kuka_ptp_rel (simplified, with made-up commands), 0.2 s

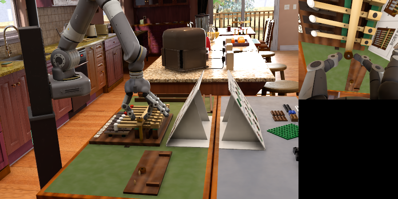R joints 38 28 -25 116 7 46 -60, 301 -411 141, 0 0 -100, 89 -46 0, 34, tips 0 -30 176, 30 125 157, 0 27 178, -30 124 157. Torso joints 787. Base. Camera -164 -1785 627, 34 90 -27, 93 -37 -6

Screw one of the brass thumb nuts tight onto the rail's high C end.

PTP_REL {A1 5.11, A2 -1.03, A3 5.95, A4 0.14, A5 -4.16, A6 -0.84, A7 -19.20}
GRIP(33.7)
